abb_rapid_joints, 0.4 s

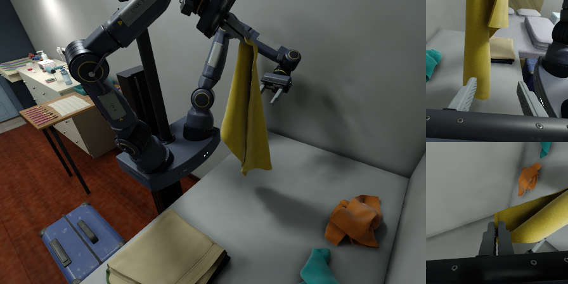R joints -18 13 47 67 -49 77 121, 439 1 1468, 73 29 -61, -57 -23 -79, 3. L joints 35 12 16 98 38 88 -116, 396 201 1198, -1 -90 -43, -100 0 0, 63. Torso joints 574. Base. Camera 798 -542 1600, -56 59 -58, 76 64 -8
T_ROB_R: MoveAbsJ [-18.4,12.9,46.9,67.0,-49.1,76.8,120.8], vmax, fine, tool0;
T_ROB_R: g_MoveTo 3.2;
T_ROB_L: MoveAbsJ [35.0,11.7,16.3,98.2,38.2,88.3,-116.0], vmax, fine, tool0;
T_ROB_L: g_MoveTo 62.6;
Set_torso [574.4];
Set_base [0.0,0.0,0.0];

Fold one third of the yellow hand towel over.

T_ROB_R: MoveAbsJ [-10.0,12.8,49.9,66.0,-35.6,71.0,103.6], vmax, fine, tool0;
T_ROB_R: g_MoveTo 5.1;
T_ROB_L: MoveAbsJ [33.3,12.9,17.7,96.1,38.7,90.7,-114.6], vmax, fine, tool0;
T_ROB_L: g_MoveTo 56.6;
